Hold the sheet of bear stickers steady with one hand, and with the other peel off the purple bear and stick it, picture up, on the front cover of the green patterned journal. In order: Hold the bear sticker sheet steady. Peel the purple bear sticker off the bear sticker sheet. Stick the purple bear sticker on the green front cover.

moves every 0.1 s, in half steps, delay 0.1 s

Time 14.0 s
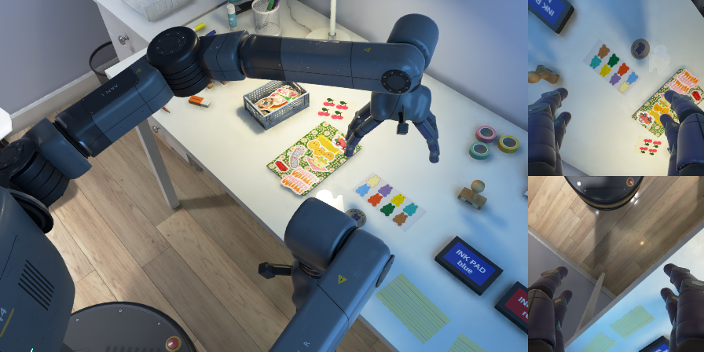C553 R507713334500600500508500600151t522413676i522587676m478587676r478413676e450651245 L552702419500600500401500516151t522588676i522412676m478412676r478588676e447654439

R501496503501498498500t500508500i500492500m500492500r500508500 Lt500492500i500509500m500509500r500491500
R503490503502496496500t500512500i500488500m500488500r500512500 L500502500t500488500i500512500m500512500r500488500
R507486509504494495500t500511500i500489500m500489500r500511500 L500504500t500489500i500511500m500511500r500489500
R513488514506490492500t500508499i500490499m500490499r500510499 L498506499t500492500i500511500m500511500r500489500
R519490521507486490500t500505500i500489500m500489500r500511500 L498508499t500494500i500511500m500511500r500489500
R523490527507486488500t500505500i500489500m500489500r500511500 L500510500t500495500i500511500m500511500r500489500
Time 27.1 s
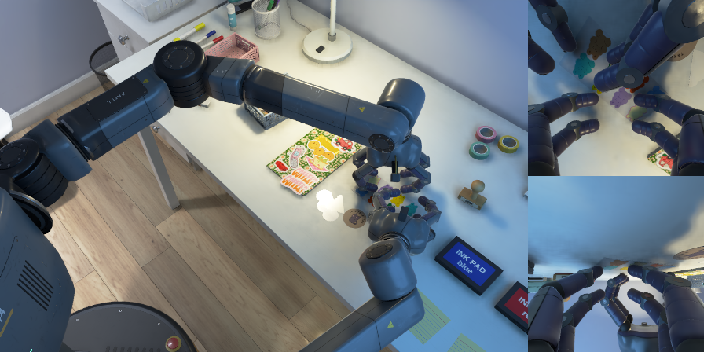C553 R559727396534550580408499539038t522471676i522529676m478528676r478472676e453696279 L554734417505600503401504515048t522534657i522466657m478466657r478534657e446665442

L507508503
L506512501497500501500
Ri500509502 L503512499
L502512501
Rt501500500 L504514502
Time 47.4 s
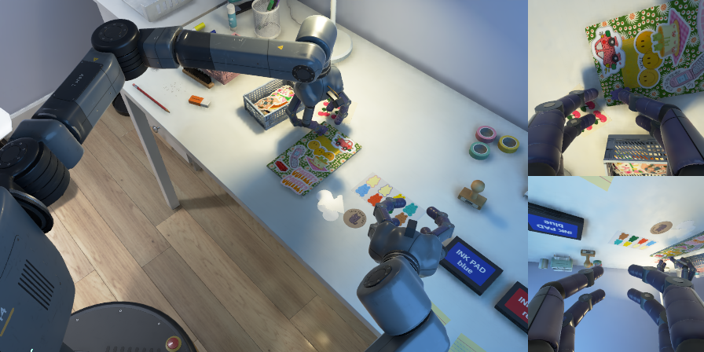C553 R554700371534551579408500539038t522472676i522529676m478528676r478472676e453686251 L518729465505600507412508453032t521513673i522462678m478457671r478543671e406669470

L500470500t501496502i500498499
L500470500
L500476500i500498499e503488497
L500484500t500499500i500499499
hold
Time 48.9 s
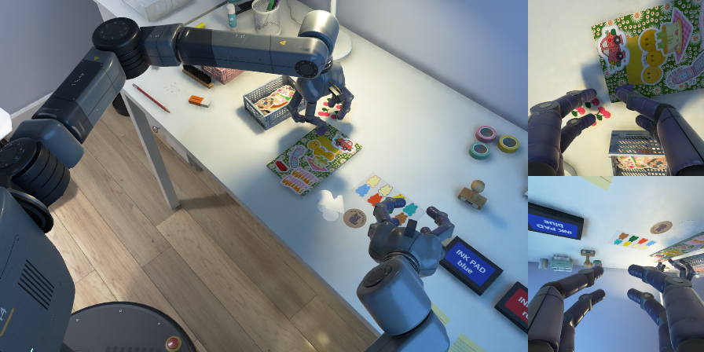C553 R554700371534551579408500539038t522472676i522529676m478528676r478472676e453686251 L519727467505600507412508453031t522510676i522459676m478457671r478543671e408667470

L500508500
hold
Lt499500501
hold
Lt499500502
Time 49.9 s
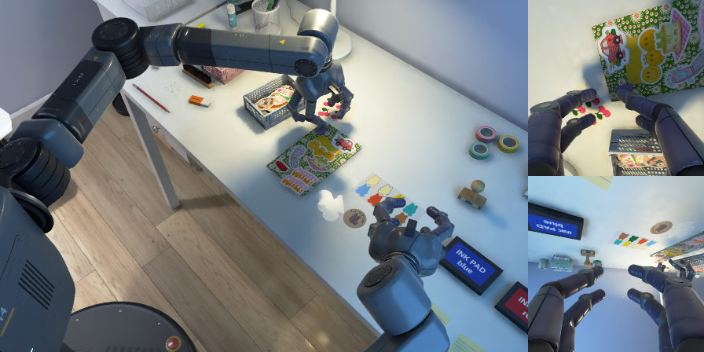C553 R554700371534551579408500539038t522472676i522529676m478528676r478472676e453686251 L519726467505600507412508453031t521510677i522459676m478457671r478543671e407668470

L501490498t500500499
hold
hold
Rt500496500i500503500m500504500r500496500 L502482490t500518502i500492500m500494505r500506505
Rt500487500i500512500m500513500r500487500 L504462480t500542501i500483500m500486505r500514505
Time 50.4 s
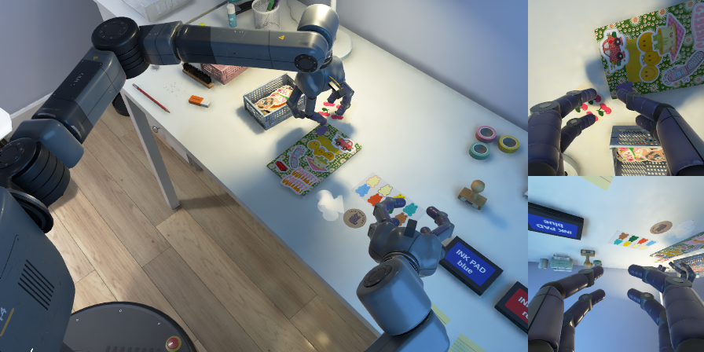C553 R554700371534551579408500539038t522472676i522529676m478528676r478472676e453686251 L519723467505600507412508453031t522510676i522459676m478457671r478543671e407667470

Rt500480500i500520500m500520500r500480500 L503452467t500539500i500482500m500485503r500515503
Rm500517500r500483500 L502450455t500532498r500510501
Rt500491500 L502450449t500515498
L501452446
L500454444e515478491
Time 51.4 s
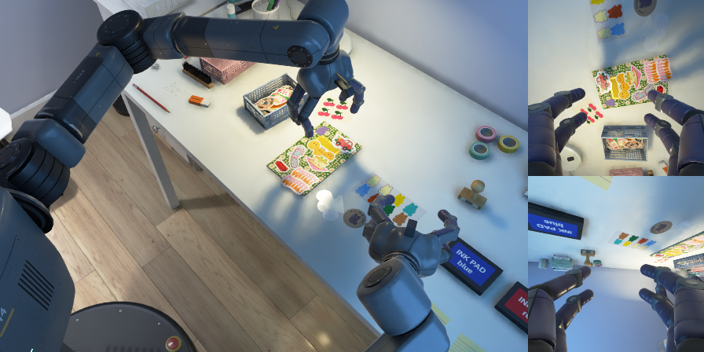C553 R554700371534551579408500539079t522451676i522549676m478549676r478451676e453686251 L520701444506600507412508453100t522560676i522440676m478441676r478559676e414661467

hold
hold
hold
hold
hold
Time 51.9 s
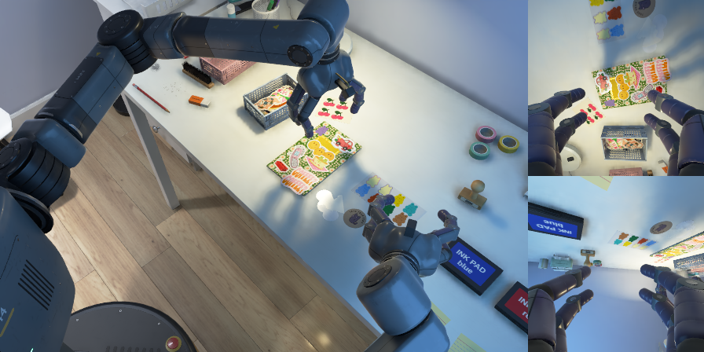C553 R554700371534551579408500539079t522451676i522549676m478549676r478451676e453686251 L520701444505600507412508453100t522560676i522440676m478441676r478559676e414661466

hold
hold
hold
hold
hold
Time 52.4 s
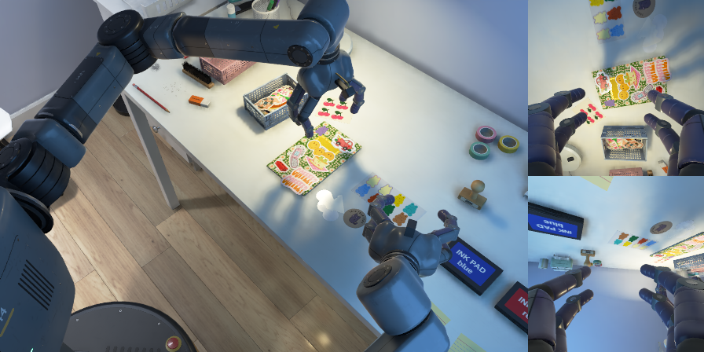C553 R554700371534551579408500539079t522451676i522549676m478549676r478451676e453686251 L520701444505600507412508453100t522560676i522440676m478441676r478559676e414661466

done
